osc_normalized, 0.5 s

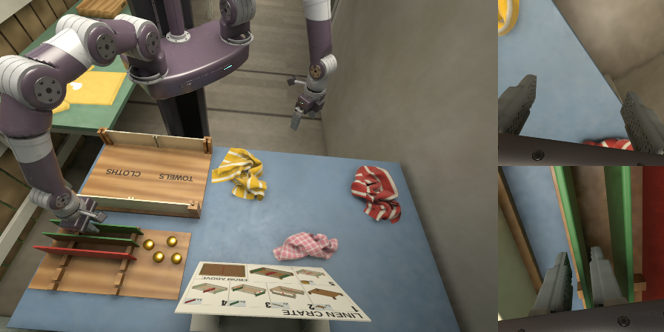R 269 -584 870, -1 0 -100, 71 -70 -1, 24. L 454 195 1022, 0 0 -100, 0 100 0, 94. Base. Camera 767 -408 1644, -38 40 -83, 66 75 6

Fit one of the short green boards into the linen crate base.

[-0.002, 0.000, -0.063, 0.000, 0.000, 0.000, 0.50, 0.000, 0.000, 0.000, 0.000, 0.000, 0.000, -1.00, 0.000, 0.000, 0.000]
